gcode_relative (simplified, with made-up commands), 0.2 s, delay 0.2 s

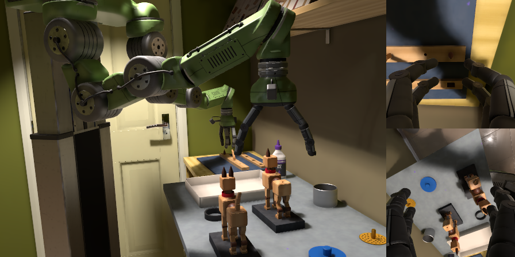R 597 -231 271, 0 0 -100, -99 -14 0, 126, tips 18 -74 147, 18 74 147, -18 74 147, -18 -74 147. L 225 715 73, 0 0 -100, -56 83 0, 42, tips 19 29 146, 18 -29 147, -18 -29 147, -18 29 146. Base. Camera 710 -972 436, -36 92 -16, 93 36 -5

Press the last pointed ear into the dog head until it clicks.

T2 G91 G1 X-0.2 Y-0.8 Z-13.3 A0.0 B0.0 C0.0 S30.3
T2 M100 (thumb) 0.0 -1.1 0.0
